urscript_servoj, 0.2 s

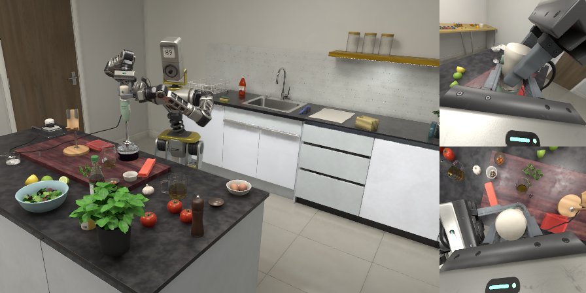R joints 132 23 -98 72 -71 93 41, 517 -107 407, 39 6 -92, 15 -99 0, 44. L joints 80 15 -48 82 -77 51 -25, 515 -106 397, 15 -98 -15, -99 -15 1, 44. Torso joints 474. Base. Camera 2198 851 831, -91 -22 -36, -25 97 3
servoj([2.3029, 0.4078, -1.7023, 1.2616, -1.2422, 1.6156, 0.7111]) # right
rq_move(153) # right
servoj([1.3936, 0.2594, -0.8417, 1.4237, -1.3357, 0.8846, -0.4445]) # left
rq_move(152) # left
set_torso([0.474])
set_base([0.000, 0.000, 0.0000])

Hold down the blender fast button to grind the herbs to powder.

servoj([2.2988, 0.4099, -1.7041, 1.2699, -1.2402, 1.6139, 0.7165]) # right
rq_move(176) # right
servoj([1.3958, 0.2594, -0.8395, 1.4218, -1.3388, 0.8776, -0.4425]) # left
rq_move(174) # left
